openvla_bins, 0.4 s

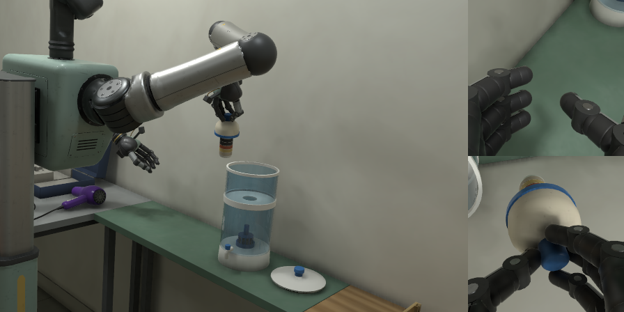R -15 -132 1680, 3 70 72, -73 -48 49, 19, tips 0 -12 144, 23 8 145, 0 25 150, -23 8 144. L -319 41 1953, 73 69 -2, -22 20 -95, 25, tips 0 22 145, 23 -21 147, 0 -21 146, -23 -21 146. Camera 1506, 9 -97 -22

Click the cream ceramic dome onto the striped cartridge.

164 129 63 127 100 93 9 128 128 128 128 128 128 128 128 128 128 128 128 128 128 128 128 128 128 52 128 128 128 128 128 128 128 128 128 128 128 128
